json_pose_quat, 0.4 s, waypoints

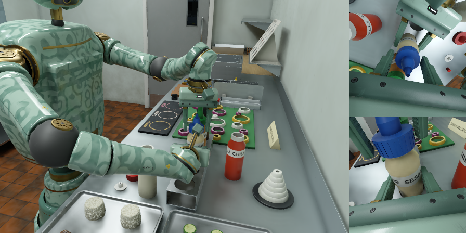R 540 -37 966, 0 95 -30, 100 0 -1, 52. L 540 -39 1043, 0 -1 -100, -97 -23 0, 57. Base. Camera 648 -761 1387, -22 89 -39, 97 25 2
{"right": {"position": [0.540, -0.037, 0.966], "rotation": [0.420, -0.572, -0.567, -0.418], "gripper": 0.052}, "left": {"position": [0.540, -0.039, 1.043], "rotation": [0.004, 0.784, -0.621, 0.001], "gripper": 0.057}, "base": [0.000, 0.000, 0.000]}

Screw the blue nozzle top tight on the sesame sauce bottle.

{"right": {"position": [0.540, -0.037, 0.965], "rotation": [0.419, -0.573, -0.568, -0.417], "gripper": 0.047}, "left": {"position": [0.540, -0.040, 1.044], "rotation": [0.004, 0.973, -0.233, 0.000]}}
